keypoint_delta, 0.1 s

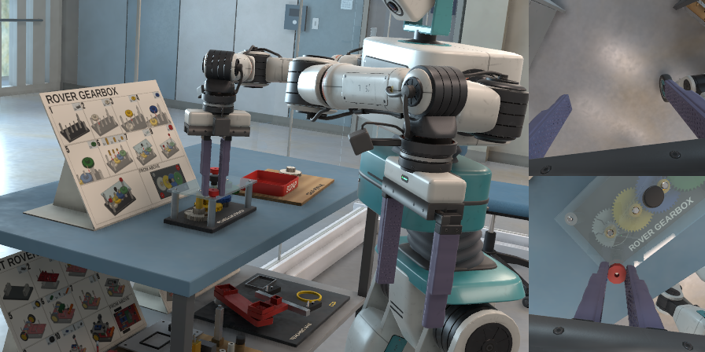R -76 410 1556, 0 100 0, 96 0 29, 23. L 210 358 911, 0 100 0, -26 0 96, 128. Base. Camera 1351, 2 23 97, 100 -8 0

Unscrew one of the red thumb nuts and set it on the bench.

R501499500527500498473500502 L500500500 B500500500
